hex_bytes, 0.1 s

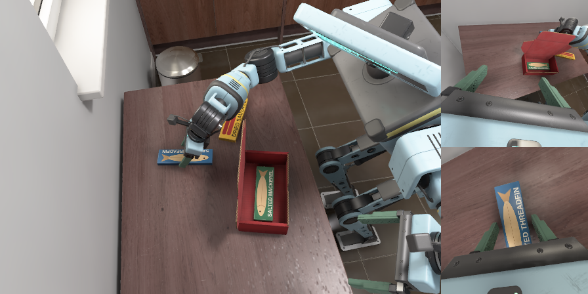R -176 947 624, -46 89 2, 3 -1 100, 70. L 215 644 204, -68 68 27, 33 -5 94, 110. Base. Camera 974, -5 82 56, 100 6 0

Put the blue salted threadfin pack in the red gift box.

7FD7FC819800800800650800800800800800800000800800800
